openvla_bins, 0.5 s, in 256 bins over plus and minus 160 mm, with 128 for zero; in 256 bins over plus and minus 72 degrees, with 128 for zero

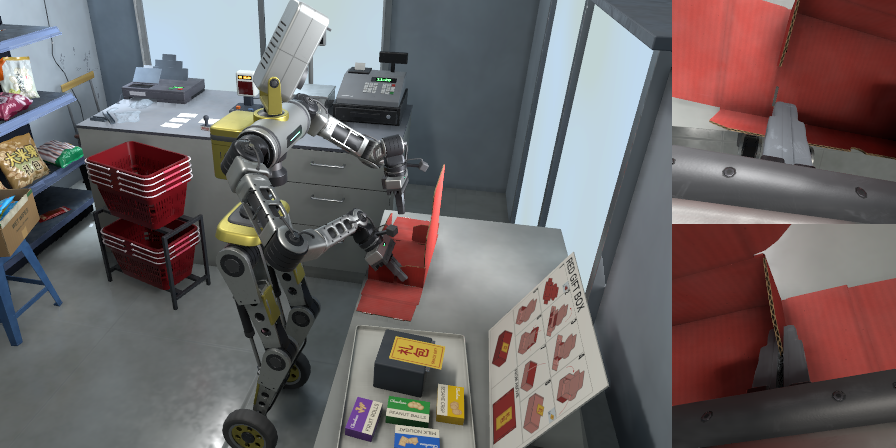R 188 145 1591, 67 72 18, -29 47 -84, 2. L 204 -44 1760, 18 90 40, -29 43 -86, 0. Base. Camera 1801, 1 -87 -49

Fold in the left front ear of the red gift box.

128 128 128 128 128 128 0 77 113 179 124 122 142 0 128 128 128
